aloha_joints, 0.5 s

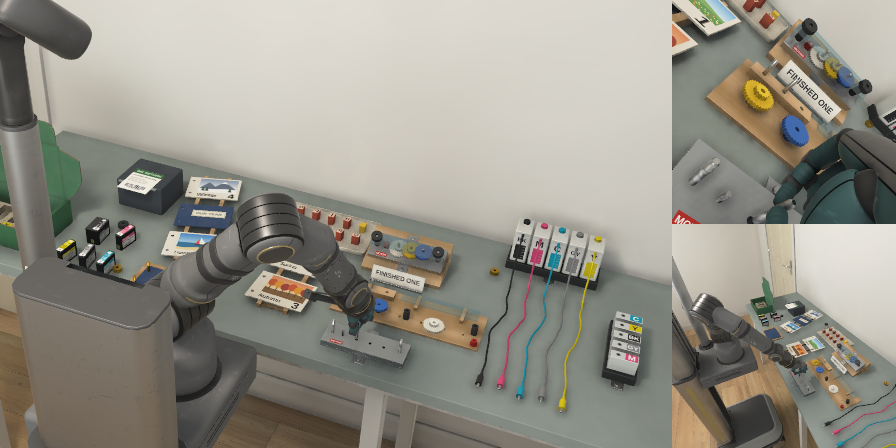R joints 103 35 54 131 -33 1 -16, 355 -241 39, 0 0 -100, 98 -19 0, 0, tips 15 31 90, 16 45 92, 6 38 53. Torso joints 534. Base. Camera -894 -551 1166, 79 24 -56, 33 -94 7
[1.797, 0.613, 0.951, 2.285, -0.582, 0.022, -0.284, 0.00, 0.015, 0.031, 0.090, 0.016, 0.045, 0.092, 0.006, 0.038, 0.053, 0.534, 0.000, 0.000, 0.000]

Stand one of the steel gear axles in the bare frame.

[1.760, 0.622, 0.911, 2.279, -0.585, 0.001, -0.285, 0.01, 0.015, 0.034, 0.088, 0.017, 0.041, 0.090, 0.006, 0.038, 0.053, 0.534, 0.000, 0.000, 0.000]
